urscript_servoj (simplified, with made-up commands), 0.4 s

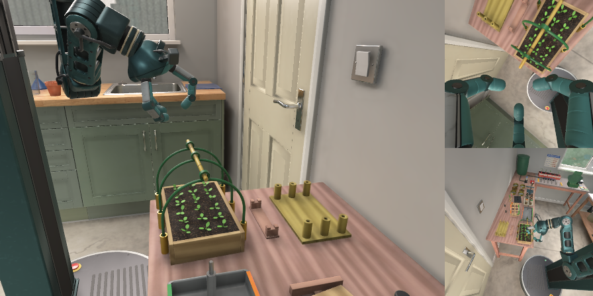R joints 75 -10 140 56 -96 132, 276 -198 215, 34 -2 -94, -94 5 -34, 50, tips 0 -33 138, 30 17 138, -29 17 138. Torso joints 688. Camera 184 -836 374, 29 89 -35, 95 -31 0
servoj([1.3087, -0.1816, 2.4415, 0.9750, -1.6805, 2.3117])
rq_move(168)
set_thumb([0.000, -0.033, 0.138])
set_index([0.030, 0.017, 0.138])
set_middle([-0.029, 0.017, 0.138])
set_torso([0.688])

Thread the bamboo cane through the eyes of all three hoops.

halt
